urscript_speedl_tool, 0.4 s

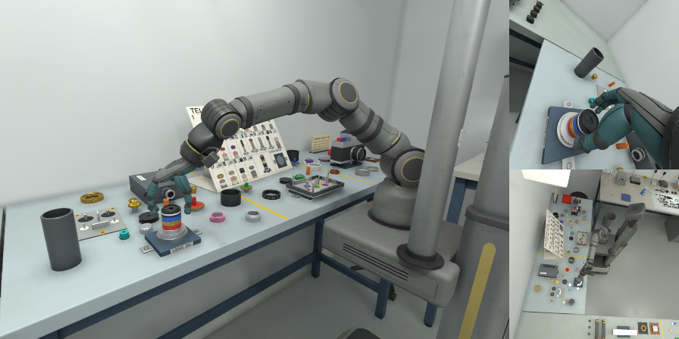R -173 239 533, -1 100 0, -100 -1 0, 55, tips 13 5 105, 20 73 106, 5 73 105. Base. Camera 314, 0 27 96, 100 -2 0

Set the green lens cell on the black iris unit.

speedl(in_tool([-0.035, -0.045, -0.090, 0.00, 0.00, 0.00]), a=5)
rq_move(78)
set_thumb([0.000, 0.000, 0.000])
set_index([0.000, 0.000, 0.000])
set_middle([0.000, 0.000, 0.000])
set_base([0.000, 0.000, 0.000])
